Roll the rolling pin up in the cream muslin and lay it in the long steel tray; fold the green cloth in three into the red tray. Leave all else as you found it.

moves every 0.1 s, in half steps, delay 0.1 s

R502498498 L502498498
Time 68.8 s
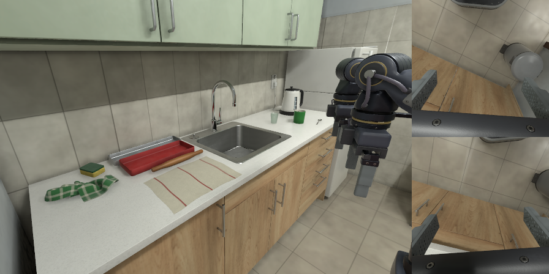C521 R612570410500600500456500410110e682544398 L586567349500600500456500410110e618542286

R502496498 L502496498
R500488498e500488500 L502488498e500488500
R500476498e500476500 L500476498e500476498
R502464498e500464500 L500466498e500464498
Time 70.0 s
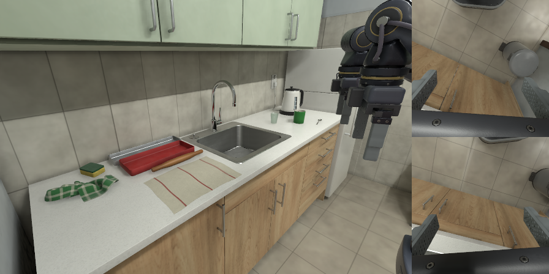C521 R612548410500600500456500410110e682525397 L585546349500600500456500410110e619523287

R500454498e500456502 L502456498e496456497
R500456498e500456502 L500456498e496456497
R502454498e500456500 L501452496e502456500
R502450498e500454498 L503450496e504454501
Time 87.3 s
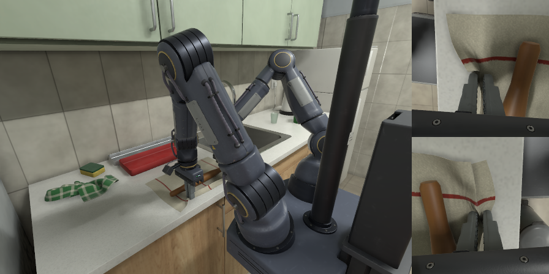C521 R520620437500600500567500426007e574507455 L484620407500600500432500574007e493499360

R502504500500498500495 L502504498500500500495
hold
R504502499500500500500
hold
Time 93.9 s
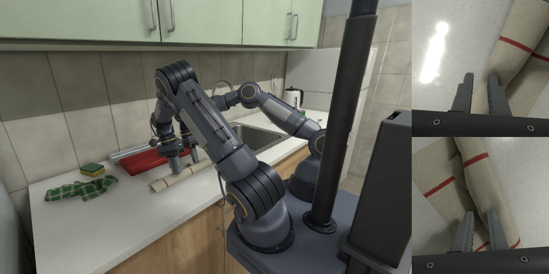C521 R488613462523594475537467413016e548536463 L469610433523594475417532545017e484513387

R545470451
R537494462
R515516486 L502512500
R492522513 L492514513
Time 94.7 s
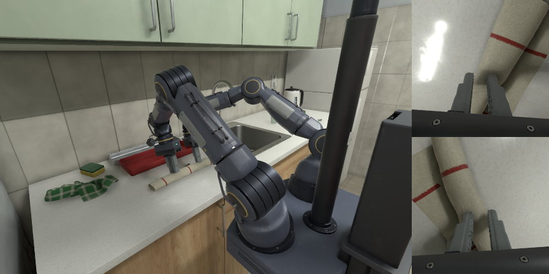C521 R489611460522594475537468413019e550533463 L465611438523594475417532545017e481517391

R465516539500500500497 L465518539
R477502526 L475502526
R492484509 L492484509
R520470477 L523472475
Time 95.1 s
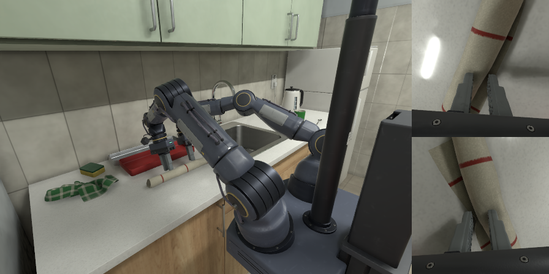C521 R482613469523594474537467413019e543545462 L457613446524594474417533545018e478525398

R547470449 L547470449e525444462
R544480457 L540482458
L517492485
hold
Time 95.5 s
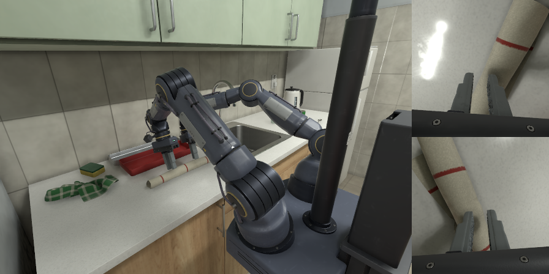C521 R487608462523594475537468413017e550534462 L463608440523594475417532545018e482517392

hold
hold
hold
L504500499
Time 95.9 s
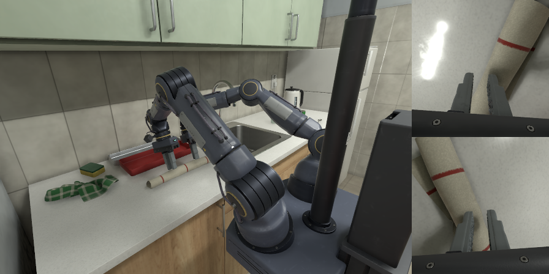C521 R488608462523594474537467413017e550534462 L463608439523594475417533545018e482517392

R502500498 L504500501
hold
hold
hold
R502500500507500505500 L500500500507500507500
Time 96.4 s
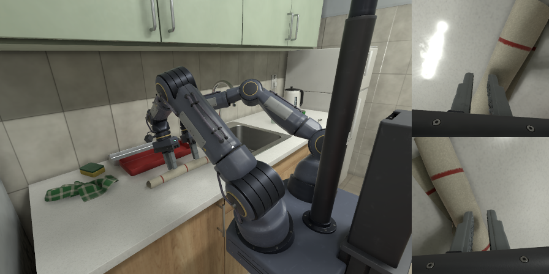C521 R488608462523594474537467413017e550534462 L464608439523594475417533545018e482517392

R502502500514500513500 L500502502514500513500
R502512498 L502512500510500510500
R502522500 L499522504
R487524514502500500500 L487522516
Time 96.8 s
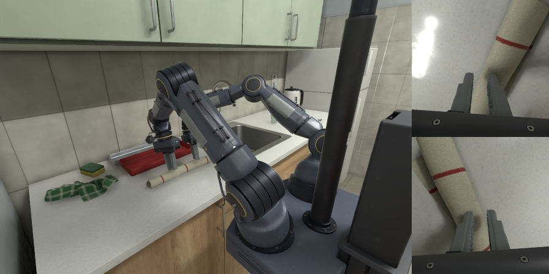C521 R488609461518596481539475411017e552530461 L464609440518597481415525547018e484514389

R475514528 L475516528
R465518541 L463518538
R457520547 L458520545
R457518547 L458520545
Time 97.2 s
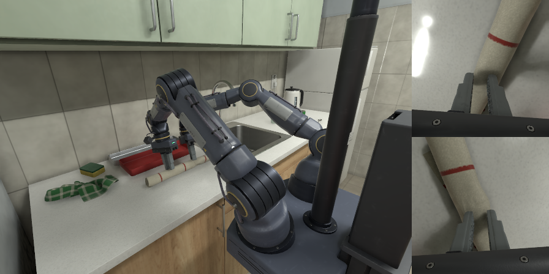C521 R483611467517597482539476411017e548536462 L459611445517597481415524547018e481519394

R465516541 L463516538
R477502528 L475502526
R490484512 L488486510
R503476494506500503500 L503478494505500505500
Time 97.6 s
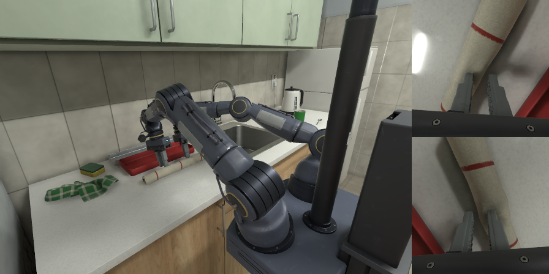C521 R475612476517597481539475411017e538552459 L451612454518596481415525547018e478529402

R517478483509500508500 L517478483508500510500
R526484478510500510500 L524482478510500510500
R526486478510500510500 L524486478510500510500
R522488477508500510500e539444509 L520486479510500510500
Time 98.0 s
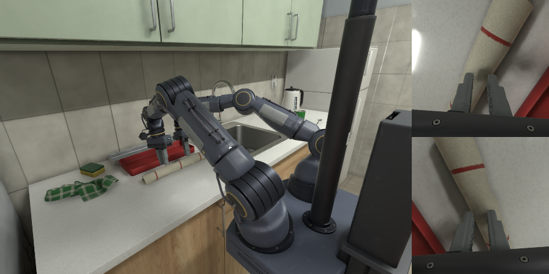C521 R476609474514598485539480410017e544540460 L452609452514598484415520548018e481522396

R518490479507500507500 L517490483507500507500
R512494488 L512492490
R505496495502498502500
hold
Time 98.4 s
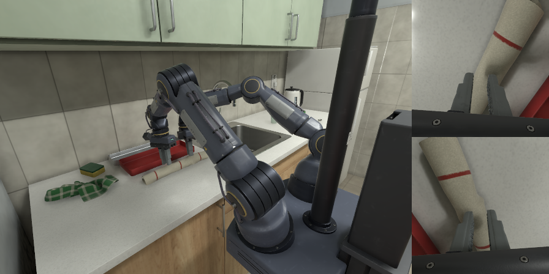C521 R480607470509599491540488409017e551531461 L456606448509599491414512549018e484515390

R502498500500500500500
hold
L502500498502500500500
hold
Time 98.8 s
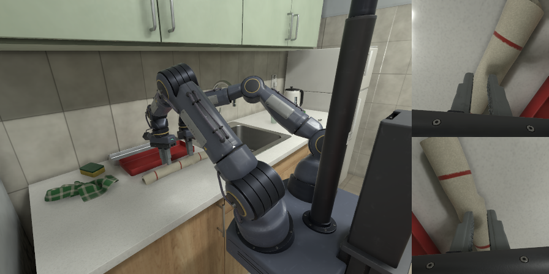C521 R480607470508599491540489409017e551530461 L456606448509599491414512549018e484515390

hold
R533484518502506500506 L502498500500500500522
R563468537504512503512 L504498503500502502534
R581456549504516503500 L516496513505510507500
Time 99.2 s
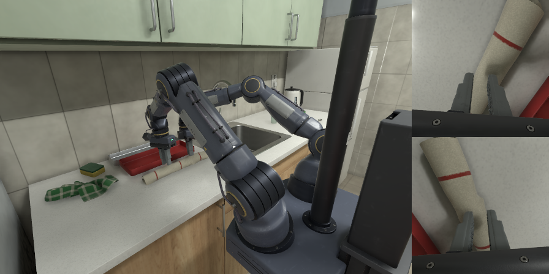C521 R482606471509599491539489409017e553529461 L456607448509599491414512549018e484515390

R581458547504516503507 L530496526512520512540
R581462538504516503500 L539496535514526513500
R582462530502516500505 L540498539514526513500
R586464521502516500500 L540510541516526515500
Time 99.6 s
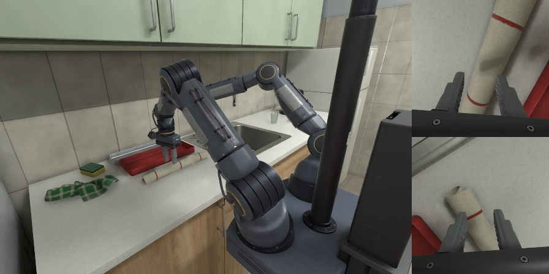C521 R499597481505600494529492404034e569517465 L461606453501600497420503560048e487512390

R589466511504516501506 L536522539516524515500
R591470500504516503500 L520534526512520510500
R592472494504516503505 L506542513509514508500
R587474489504516501500 L497540506
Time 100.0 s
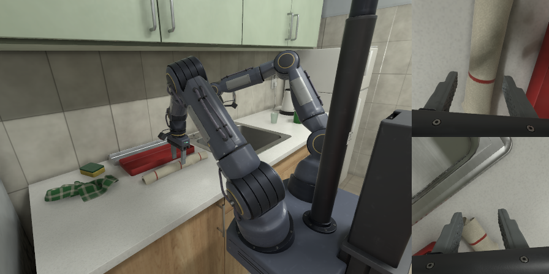C521 R517590483503600495517495402045e586507462 L467611461492599508432489572058e490511392

R583474488504516501505 L498530502502502502462
R573478490504516501500 L498518500
R562482493504516501505
R550484494504516501500
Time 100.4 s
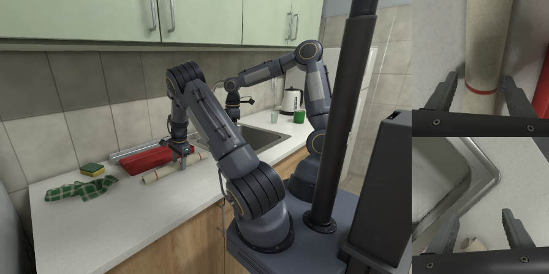C521 R535585481501600498505498400055e602499455 L467617462491599510434486574054e489513394

R539486495502514502500
R523492496502510502500
hold
R500500498500500498500
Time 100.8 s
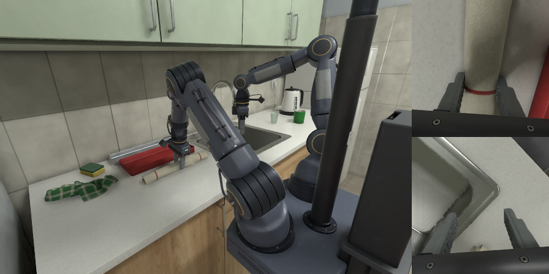C521 R543583481499600500495500400060e610497451 L467617462491599510434486574038e489514394

L500496498
L500482498
L500464500502500500500
L497444504507500505500
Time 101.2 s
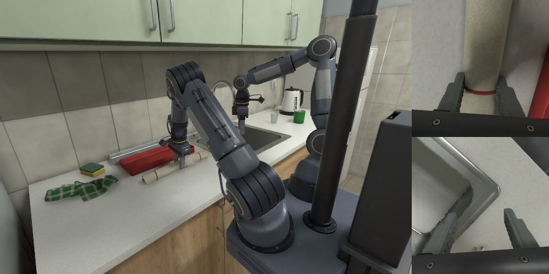C521 R543583481500600500495500400060e610497451 L467616462491599510434486574038e489513394

L490432510514500513500
L471428527518500515500
L454436545516500515500
L437456560516500515500
